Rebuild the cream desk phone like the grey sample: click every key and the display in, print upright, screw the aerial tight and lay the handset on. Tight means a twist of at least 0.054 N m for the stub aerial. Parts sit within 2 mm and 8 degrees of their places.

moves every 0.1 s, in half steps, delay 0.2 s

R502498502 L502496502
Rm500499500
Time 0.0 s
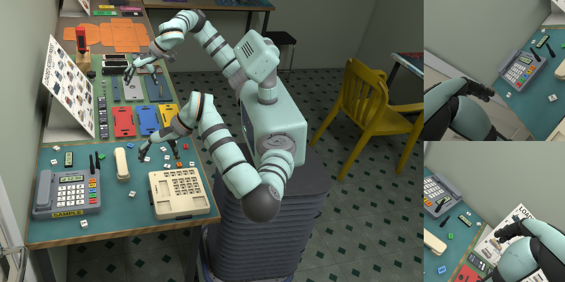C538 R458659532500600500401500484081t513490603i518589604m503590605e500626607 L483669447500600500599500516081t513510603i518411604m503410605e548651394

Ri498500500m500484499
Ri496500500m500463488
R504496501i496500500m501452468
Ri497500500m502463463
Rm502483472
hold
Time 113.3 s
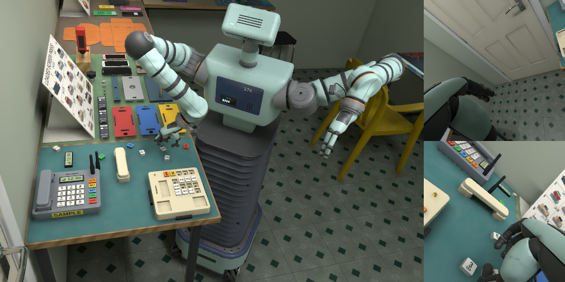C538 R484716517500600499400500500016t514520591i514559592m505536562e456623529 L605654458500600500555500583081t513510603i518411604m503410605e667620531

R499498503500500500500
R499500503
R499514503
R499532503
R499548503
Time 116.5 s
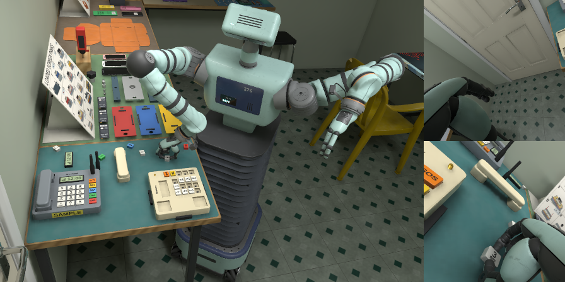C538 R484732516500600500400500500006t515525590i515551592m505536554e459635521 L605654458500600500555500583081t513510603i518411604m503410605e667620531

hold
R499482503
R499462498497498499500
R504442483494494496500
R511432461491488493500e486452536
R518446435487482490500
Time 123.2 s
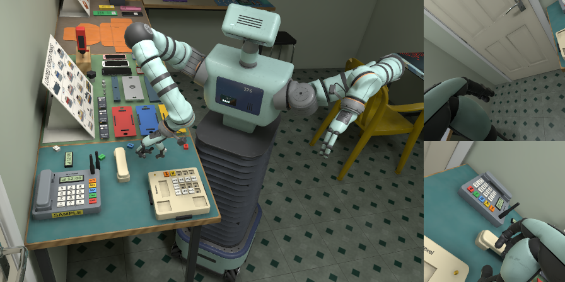C538 R469706488501600499400500490019t514517591i514561592m506536562e455618534 L605654458500600500555500583081t513510603i518411604m503410605e667621531

R385496540501526502500e438524561
R385498540501526502500e433540565
R383500541501526502500e447534561
R383500541501526502500e456534558
R384498539501526502500e465530552
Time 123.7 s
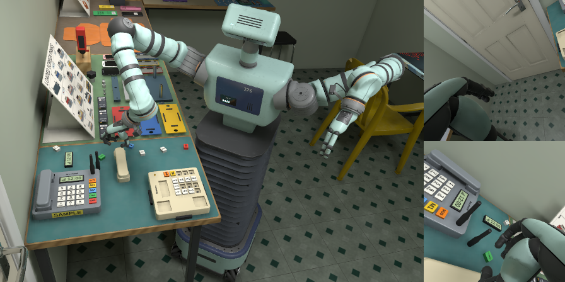C538 R437705498501600500401501514020t513516591i514562592m506536562e438622552 L605654458500600500555500583081t513510603i518411604m503410605e667620531

R384498539499526503500e470530550
R385498540499526503500e475530542
R385500540501524502500
R387504540501522502500
R390512538499520503500
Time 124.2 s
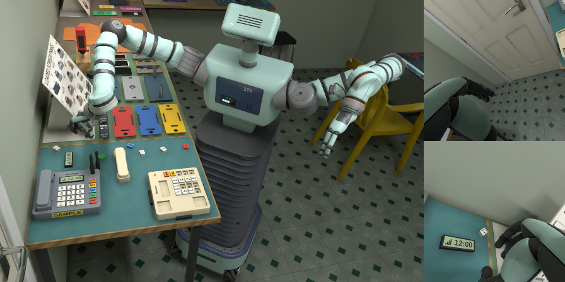C538 R405705509501600500407501538020t513516591i514562592m506536562e428630567 L605654458500600500555500583081t513510603i518411604m503410605e667620531

R407528532499516503500
R432540524501512502500
R462540513501508502500
R487534505499504503500
R499520503
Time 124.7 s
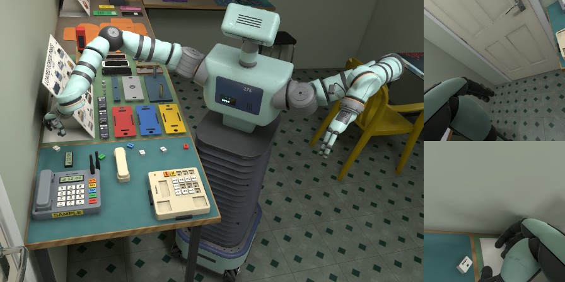C538 R380713517501600500415501552020t513516591i514562592m506536562e425637569 L605654458500600500555500583081t513510603i518411604m503410605e667620531

hold
hold
hold
hold
hold
R502496499
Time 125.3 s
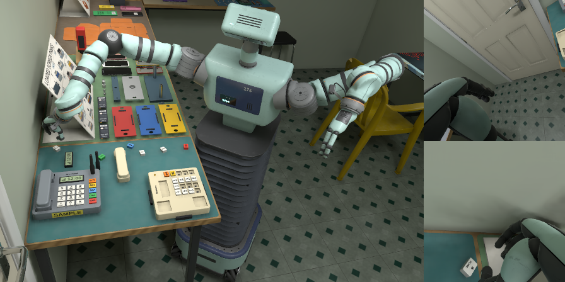C538 R379717517500600500415500553020t513516591i514562592m506536562e425640567 L605654458500600500555500583081t513510603i518411604m503410605e667620531

R504496499
hold
hold
hold
R501512504500502500500
R500530506500504500500
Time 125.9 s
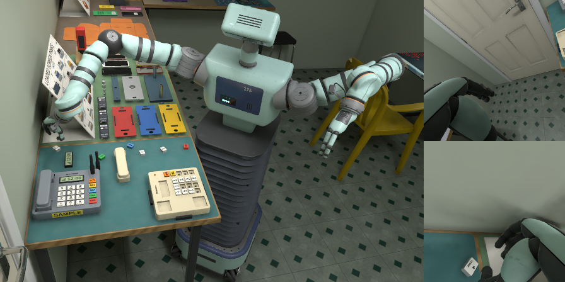C538 R380717516500600500415500553020t513516591i514562592m506536562e425640567 L605654458500600500555500583081t513510603i518411604m503410605e667620531

R500546504500504500500
R501554502
R503546501500502500500
R503530501
R501514504498500501500
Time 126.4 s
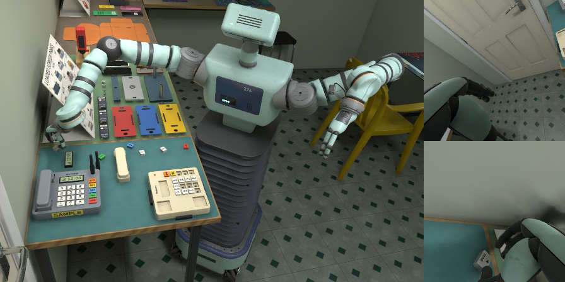C538 R380728517500600500417500555020t513516591i514562592m506536562e424645564 L605654458500600500555500583081t513510603i518411604m503410605e667620531

hold
hold
Rt500503500i500497500
Rt501506500i501495500
hold
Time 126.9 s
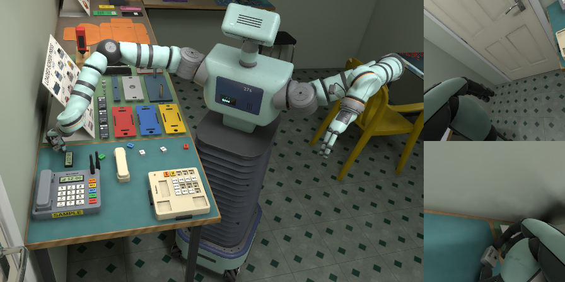C538 R380731517500600500417500556020t513516591i514562592m506536562e424647563 L605654458500600500555500583081t513510603i518411604m503410605e667620531

Ri501495500
Ri500495500
Ri500495500
Rt500499499i500499499
Rt500503498i501496498m500500498
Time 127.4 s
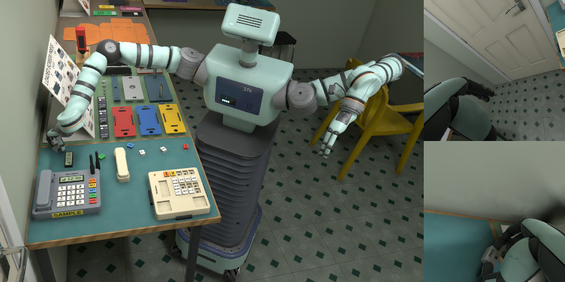C538 R380732517500600500417500555011t514521591i514554592m506536562e424647563 L605654458500600500555500583081t513510603i518411604m503410605e667620531

Rt500508496i501493496m500500497
Rt500509496i501492496
Rt501510497i502490496m500500497
Rm500500497
hold
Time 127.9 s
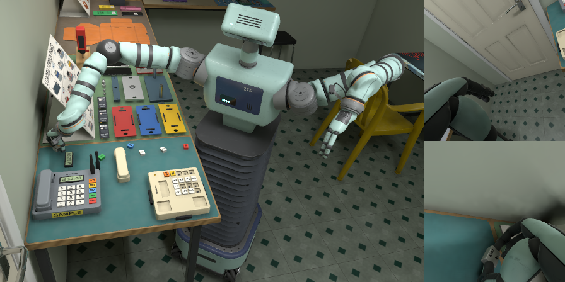C538 R380732517500600500417500555010t514523590i515554591m506536559e424647563 L605654458500600500555500583081t513510603i518411604m503410605e667620531

Rm500500497
hold
R501494502
R503478501500498500500m500500498
R506456500500494500500
R524432495498484501500
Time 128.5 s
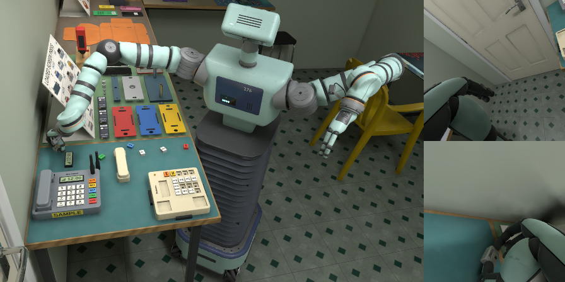C538 R380731517500600500417500555010t515523591i515554592m506536555e424647563 L605654458500600500555500583081t513510603i518411604m503410605e667620531

R547418488497474499500
R574426480497464499500m500501499
R594442472497458499500
R607460467497456499500
R613472465497452497500
